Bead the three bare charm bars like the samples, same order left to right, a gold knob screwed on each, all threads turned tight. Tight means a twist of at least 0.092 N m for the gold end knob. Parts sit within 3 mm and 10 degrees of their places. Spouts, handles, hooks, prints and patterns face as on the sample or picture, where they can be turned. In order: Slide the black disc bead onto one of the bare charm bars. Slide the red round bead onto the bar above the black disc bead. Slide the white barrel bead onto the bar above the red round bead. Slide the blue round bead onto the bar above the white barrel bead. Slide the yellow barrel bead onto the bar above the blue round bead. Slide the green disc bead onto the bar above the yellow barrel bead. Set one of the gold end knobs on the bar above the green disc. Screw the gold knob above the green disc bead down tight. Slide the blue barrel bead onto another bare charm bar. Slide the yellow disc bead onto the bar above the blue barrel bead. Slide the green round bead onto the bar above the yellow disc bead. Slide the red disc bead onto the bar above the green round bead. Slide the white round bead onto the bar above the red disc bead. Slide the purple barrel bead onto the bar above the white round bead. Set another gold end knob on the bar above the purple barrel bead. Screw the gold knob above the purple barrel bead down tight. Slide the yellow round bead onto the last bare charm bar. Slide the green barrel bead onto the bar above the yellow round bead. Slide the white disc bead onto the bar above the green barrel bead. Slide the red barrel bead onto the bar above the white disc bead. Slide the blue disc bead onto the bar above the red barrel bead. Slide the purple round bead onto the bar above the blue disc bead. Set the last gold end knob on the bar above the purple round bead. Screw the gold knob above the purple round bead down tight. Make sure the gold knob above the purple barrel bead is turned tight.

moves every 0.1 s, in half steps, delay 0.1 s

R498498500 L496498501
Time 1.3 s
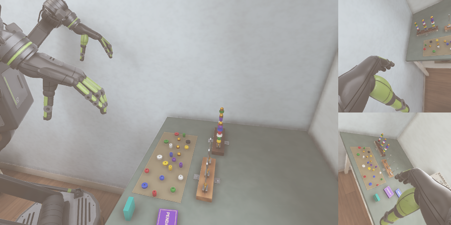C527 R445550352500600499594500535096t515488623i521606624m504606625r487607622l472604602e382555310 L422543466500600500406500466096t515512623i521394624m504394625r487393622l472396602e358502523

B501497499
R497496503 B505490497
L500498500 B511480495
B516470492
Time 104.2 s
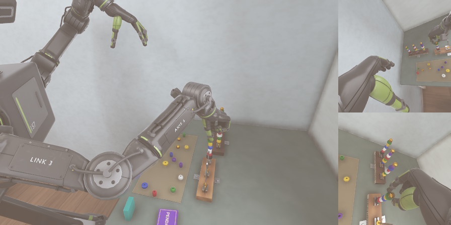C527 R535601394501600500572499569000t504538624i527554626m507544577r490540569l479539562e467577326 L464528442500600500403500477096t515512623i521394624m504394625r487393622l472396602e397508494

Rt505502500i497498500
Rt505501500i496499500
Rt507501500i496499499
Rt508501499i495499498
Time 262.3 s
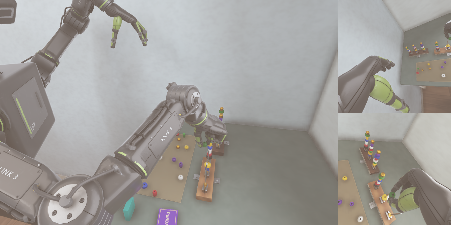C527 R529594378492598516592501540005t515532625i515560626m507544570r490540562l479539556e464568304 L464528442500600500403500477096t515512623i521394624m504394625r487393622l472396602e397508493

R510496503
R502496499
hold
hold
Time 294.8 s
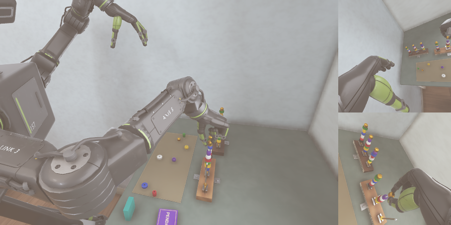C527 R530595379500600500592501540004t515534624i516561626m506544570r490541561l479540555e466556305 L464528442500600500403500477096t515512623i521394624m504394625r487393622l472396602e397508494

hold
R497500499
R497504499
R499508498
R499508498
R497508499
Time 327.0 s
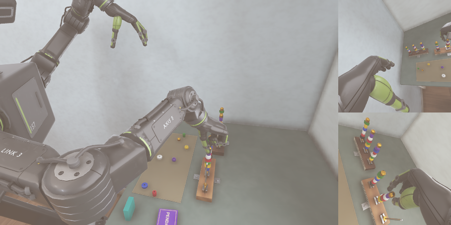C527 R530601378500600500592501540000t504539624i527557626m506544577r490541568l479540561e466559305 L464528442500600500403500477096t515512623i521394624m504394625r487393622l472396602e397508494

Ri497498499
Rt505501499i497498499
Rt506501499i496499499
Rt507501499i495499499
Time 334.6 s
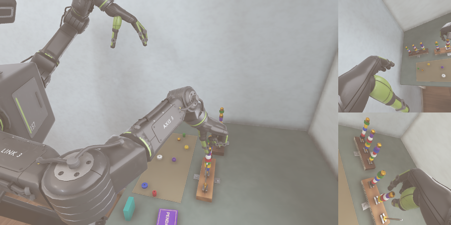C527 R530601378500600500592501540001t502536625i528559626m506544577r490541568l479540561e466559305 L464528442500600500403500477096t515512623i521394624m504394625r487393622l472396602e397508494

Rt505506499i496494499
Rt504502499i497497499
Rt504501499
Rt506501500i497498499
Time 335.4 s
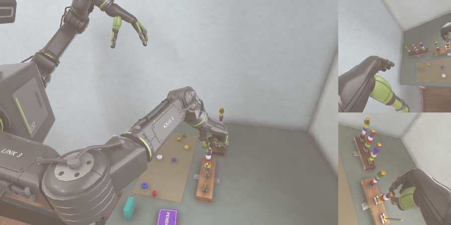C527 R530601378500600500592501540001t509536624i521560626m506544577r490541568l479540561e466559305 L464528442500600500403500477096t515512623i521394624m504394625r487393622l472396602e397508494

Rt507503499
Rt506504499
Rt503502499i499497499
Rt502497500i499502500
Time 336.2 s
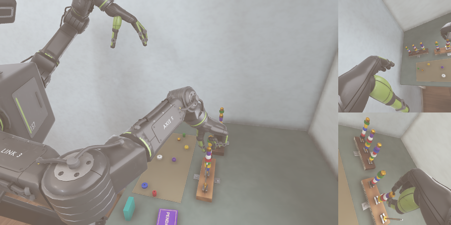C527 R530601378500600500592501540011t516529624i515565626m506544577r490541568l479540561e466559305 L464528442500600500403500477096t515512623i521394624m504394625r487393622l472396602e397508494

Ri501501500
Rt501500500i500500499
Rt500499500m500499498r500500499
Rt499499500r500500498l500499499
Rm500499498
Rt499498500i500502500
Rt499490502i500508502m499498508
Rt500480502i501520503m498511531
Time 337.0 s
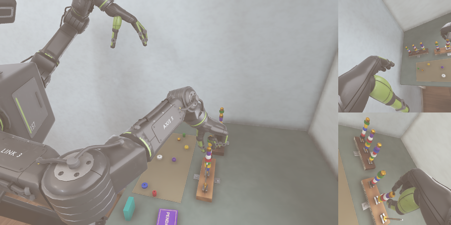C527 R530601378500600500592501540015t515526625i515568626m506543577r490541566l478539560e466559305 L464528442500600500403500477096t515512623i521394624m504394625r487393622l472396602e397508494

Rt500469500i504530501m498539546
Rt500470497i506524499m500560537
Rt500479497i506515498m502550517l501500499
Rt500491498i505511497
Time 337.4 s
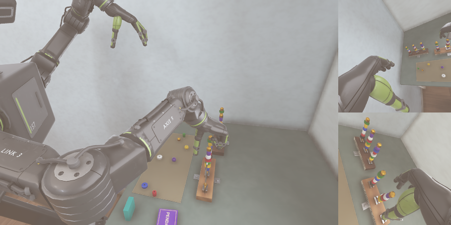C527 R530601378500600500592501540091t515491624i521598627m505597626r490541566l479539560e466559305 L464528442500600500403500477096t515512623i521394624m504394625r487393622l472396602e397508494

Rt500496499m501510500
hold
Rt500512501i500489500m500488500
Rt500512502m500488500
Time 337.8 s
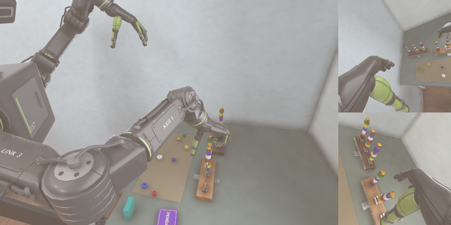C527 R530601378500600500592501540096t515491624i524601626m506603626r490541566l479539560e466559305 L464528442500600500403500477096t515512623i521394624m504394625r487393622l472396602e397508494

Rt500513501i500489500m500489500
Rt500510500i500492500m500490500
Rt500504500i500498500m500497499r500500499
Ri500497500m500497500r500499500
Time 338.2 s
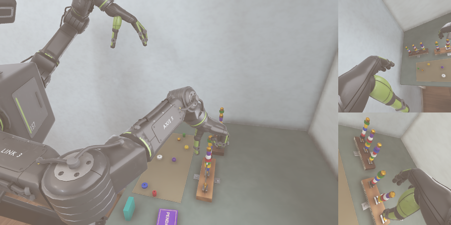C527 R530601378500600500592501540070t515505625i523588626m506589625r490540566l479539559e466559305 L464528442500600500403500477096t515512623i521394624m504394625r487393622l472396602e397508494

Rt500501500i501500500m500499500
Rt500511500i500495500m500493500r500500498l500500499
Rt500502500i500498500m500497500r500501500l500500501
Rt500500499l500500501
Rr500500501
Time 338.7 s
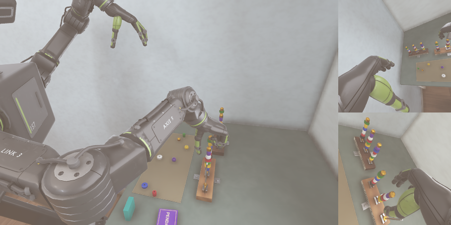C527 R530601378500600500592501540062t515509625i524585626m506585625r490541566l479539560e466559305 L464528442500600500403500477096t515512623i521394624m504394625r487393622l472396602e397508494

hold
Rt500511500i500489500m500488500
Rt500513500
Rt500512501i500488500m500488500
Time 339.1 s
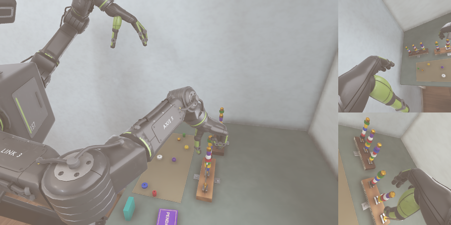C527 R530601378500600500592501540046t515516624i524577626m506576626r490540566l479539560e466559305 L464528442500600500403500477096t515512623i521394624m504394625r487393622l472396602e397508494

Rt500510500i500488500m500489500
Rt500509500i500494500m500495500
Rt500504500i500494500m500495500
Rt500504500
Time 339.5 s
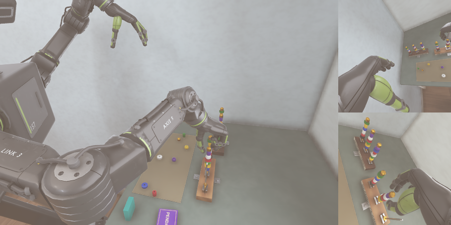C527 R530601378500600500592501540026t515526625i524567626m506568626r490540566l479539560e466559305 L464528442500600500403500477096t515512623i521394624m504394625r487393622l472396602e397508494

Rt500504499i500495499m500496499l500500499
Rt500501500i500499500m500499500
Rt500501500
Rt500499500
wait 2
R498500501t500505500i500494500m500494500
R496502501
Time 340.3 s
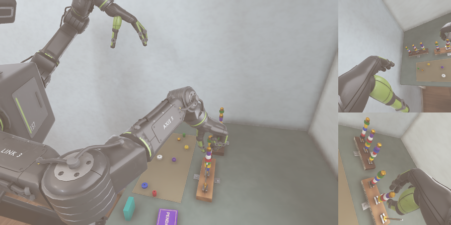C527 R530601378500600500592500540020t515529624i524564626m506564626r490540566l479539559e466559305 L464528442500600500403500477096t515512623i521394624m504394625r487393622l472396602e397508494

R496502501i500493499m500494499
Rt500504500i500493499m500494499
Rt500504500i500498500m500499500
Rt500501500
Rt501509497i498495498m500495498r500500499l500500499
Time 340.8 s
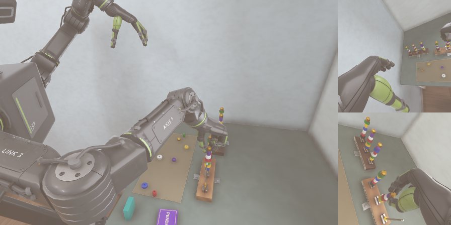C527 R530602379500600500592500540009t515534624i524558626m506559626r490540566l479539559e466559305 L464528442500600500403500477096t515512623i521394624m504394625r487393622l472396602e397508494

Rt502517493i498490496m499490495r500500497l501500497
Rt501515494i498491496m499491495
Rt501514495r500500497l501501497
Rr500500497
R499496498500504500500i498494498m500492497r500500497l500500498
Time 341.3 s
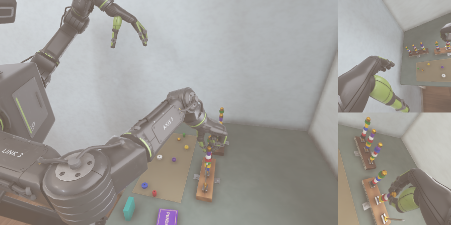C527 R530602379499600500592501540007t516535624i524556625m506558625r490540562l479540555e466559305 L464528442500600500403500477096t515512623i521394624m504394625r487393622l472396602e397508494

R499496498500524500500r500500497l500500498
R499496498500544500500
R497496499500554500500r500501497l500501498
R497496499500552500500i499492497l500501498
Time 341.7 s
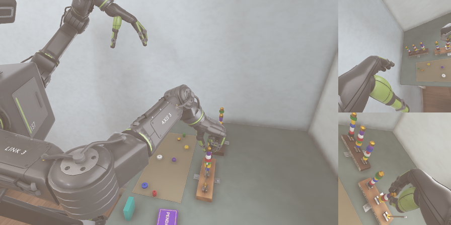C527 R530602379499600500599501513007t514536624i523557625m506557625r491540559l479540553e467559309 L464528442500600500403500477096t515512623i521394624m504394625r487393622l472396602e397508494

R497496499499532498500
Rt503514495r499501499l500501499
hold
Rt504515495m500492496r499501499l500501499
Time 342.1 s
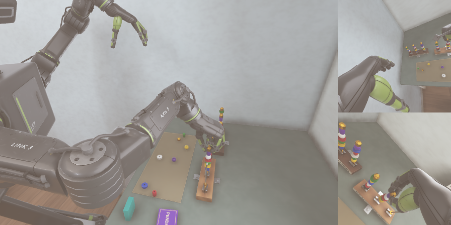C527 R530602379500600500600500499006t514536623i524556625m506557625r490542557l478541551e468559311 L464528442500600500403500477096t515512623i521394624m504394625r487393622l472396602e397508494

R499496498500502500500t504518493i497491496m500491495r500501499
R499496498501516502500t504520492i497490496m500490495
R499496498500528500500r500501499
R499496498500522500500t505520492
hold
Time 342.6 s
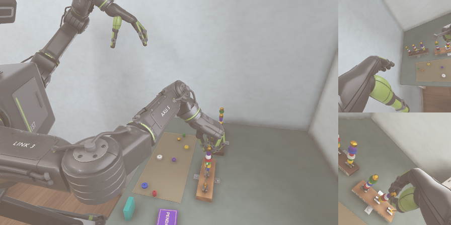C527 R530602379499600500599501486006t513536623i524556625m506557625r490543556l478542551e469559315 L464528442500600500403500477096t515512623i521394624m504394625r487393622l472396602e397508494

hold
R497496499500516500500e504490516
R497496499500530500500
R498496501500522500500
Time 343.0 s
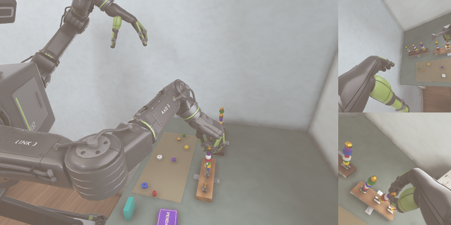C527 R530602379499600500597501477006t514536623i524556625m506557625r490543556l478542551e469558317 L464528442500600500403500477096t515512623i521394624m504394625r487393622l472396602e397508494

R497494499500508500500
hold
hold
hold
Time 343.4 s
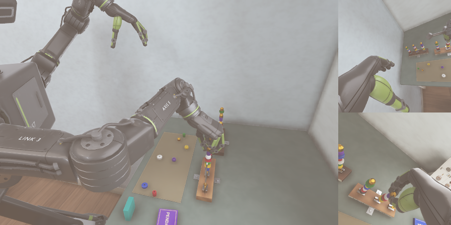C527 R530602379499600500596501470006t514536623i524556625m506557625r490543556l478542551e469557318 L464528442499600500403500477096t515512623i521394624m504394625r487393622l472396602e397508494

R500496500499516498500
R500496500499528498500
R499494498500520500500t506521492
hold
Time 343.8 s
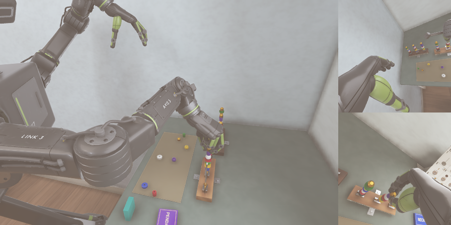C527 R530602379499600500591501459006t513536623i524556625m506557625r490543556l478542551e470558322 L464528442500600500403500477096t515512623i521394624m504394625r487393622l472396602e397508494

R499496498500502500500
hold
R497496499500504500500
R500496500500516500500
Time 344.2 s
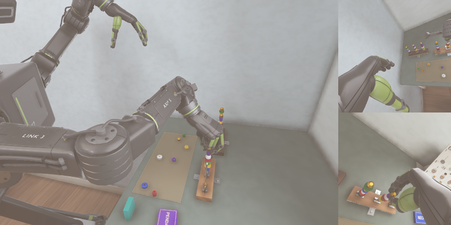C527 R530602379499600500590501457006t514536623i524556625m506557625r490543556l478542551e470558322 L464528442500600500403500477096t515512623i521394624m504394625r487393622l472396602e397508494

R500494500500528500500
R498494501500522500500
hold
Rt507521492
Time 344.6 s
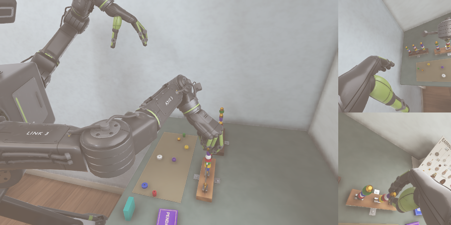C527 R530602379499600500583501445006t514536623i523556625m506557625r490543556l478542551e470558326 L464528442500600500403500477096t515512623i521394624m504394625r487393622l472396602e397508494

hold
R497496499500502500500
R499494498500514500500
R500494500500524500500
R500494500499518498500
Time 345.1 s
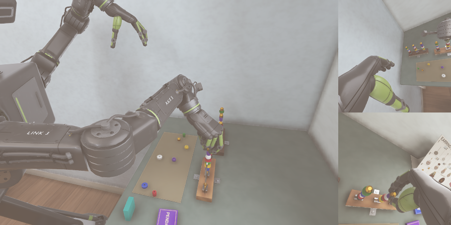C527 R530602379499600500580501439006t514536624i523556625m506557625r490543556l478542551e470558329 L464528442500600500403500477096t515512623i521394624m504394625r487393622l472396602e397508494

hold
hold
R500494500500514500500t508521491m499490495
R500494500500526500500
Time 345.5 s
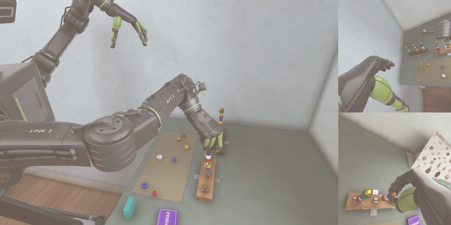C527 R530602379500600500576500434006t514536624i523556625m506557625r490543556l478542551e470558331 L464528442500600500403500477096t515512623i521394624m504394625r487393622l472396602e397508494

R498494501500520500500
hold
R499494498
hold
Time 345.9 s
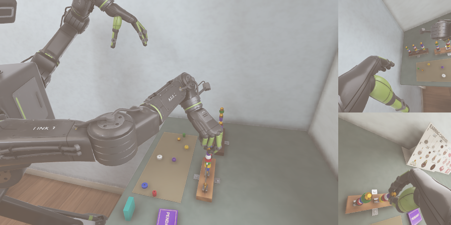C527 R530602379499600500568500426006t514536623i523556625m506557625r490543556l478542551e470558334 L464528442500600500403500477096t515512623i521394624m504394625r487393622l472396602e397508494

R499494498502502499500
R499494498502514499500
R499494498500526500500
R499494498500520500500
hold
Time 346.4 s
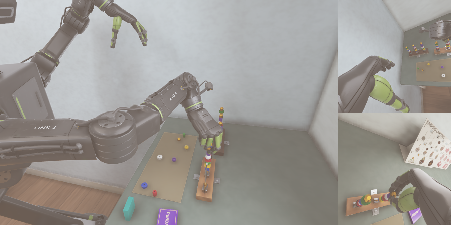C527 R530602379499600500558500419006t515536623i523556625m506557625r490543556l478542551e470558338 L464528442500600500403500477096t515512623i521394624m504394625r487393622l472396602e397508494

hold
hold
R499494498500516500500e498492522
R499494498500530500500
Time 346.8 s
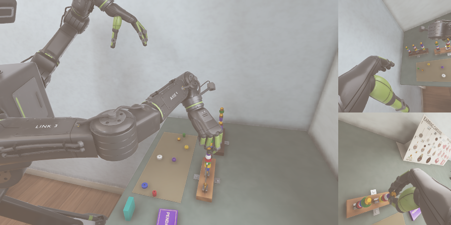C527 R530602379499600500554501416006t515536623i523556625m506557624r490543556l478542551e470558340 L464528442500600500403500477096t515512623i521394624m504394625r487393622l472396602e397508494

R499494498499524498500
hold
hold
hold
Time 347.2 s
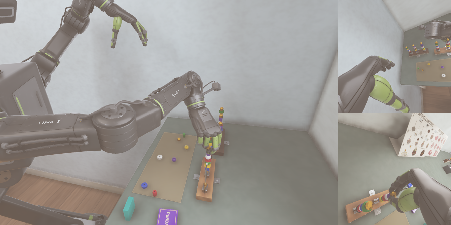C527 R530602379500600500545500411006t515536623i523556625m506557624r490543556l478542551e470558343 L464528442500600500403500477096t515512623i521394624m504394625r487393622l472396602e397508494

R499494498500512500500
R499494498500524500500
R499494498500520500500
hold
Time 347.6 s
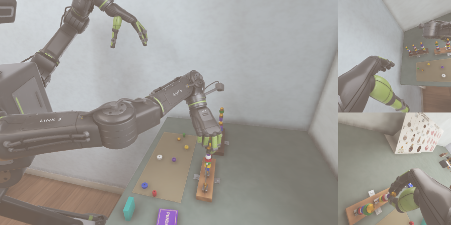C527 R531602379499600500534500406006t515536623i523555625m506557625r490543556l478542551e469557348 L464528442500600500403500477096t515512623i521394624m504394625r487393622l472396602e397508494

hold
R497494497
hold
hold
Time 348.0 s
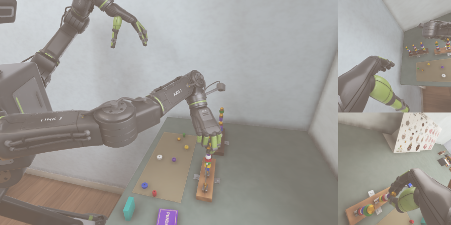C527 R531602379499600500534500406006t516536623i523555625m506557625r490543556l478542551e469557348 L464528442500600500403500477096t515512623i521394624m504394625r487393622l472396602e397508494

hold
hold
R499492496
R498490494t505520492
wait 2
R499490496500514500500
R499490496500526500500
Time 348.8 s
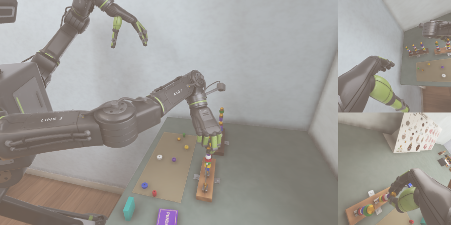C527 R531602379499600500533500406006t515536623i523555625m506557625r490543556l478542551e469557349 L464528442500600500403500477096t515512623i521394624m504394625r487393622l472396602e397508494

R499490496499520498500
hold
hold
hold
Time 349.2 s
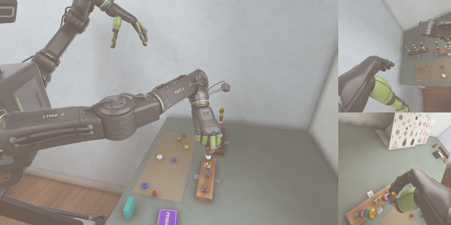C527 R531602379499600500522500403006t515536623i523555625m506558625r490543556l478542551e467557353 L464528442500600500403500477096t515512623i521394624m504394625r487393622l472396602e397508494

R497498497
hold
hold
hold
R496492495500496500500t503513496i499495498m500493497
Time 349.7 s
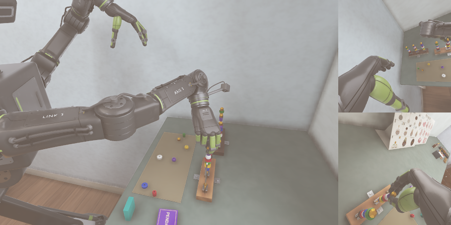C527 R531602379500600500522500403006t515536623i523555625m506558625r490543556l478542551e467557354 L464528442500600500403500477096t515512623i521394624m504394625r487393622l472396602e397508494

R496490495500492500500t501502500i500499500m500499500
R498490494500486500500t500498500i500502500m500502500
R497492497502476499500t500497500i500504500m500504500
R497496499503450501500t500496499i500507499m500506499r500499501l500499501
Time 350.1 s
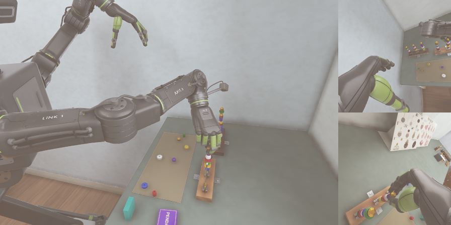C527 R531601379500600499531499405011t515532624i524557625m506559625r490543556l478542551e469557348 L464528442499600500403499477096t515512623i521394624m504394625r487393622l472396602e397508494

R497500499501426502500t500495500i500508500m500506500r500499502
R497500497500416500500t500497500m500504500r500498506l501498505
R497500497500414500500r500499504l501499504e501498408
R497500499501414502500l501499506
